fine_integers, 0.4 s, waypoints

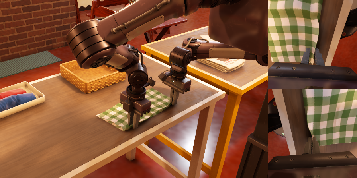R 320 -20 14, 4 0 -100, 100 3 4, 2. L 308 216 13, 5 0 -100, -100 -7 -5, 15. Base. Camera -335 810 666, 64 -59 -50, -66 -75 4
31984,-2014,1399,21616,22370,385,243,30759,21581,1334,-22706,21218,-561,1539,0,0,0

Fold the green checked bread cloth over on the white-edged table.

31947,-2092,1154,21618,22391,356,315,31219,21610,1079,-22724,21209,-565,832,5,1,0
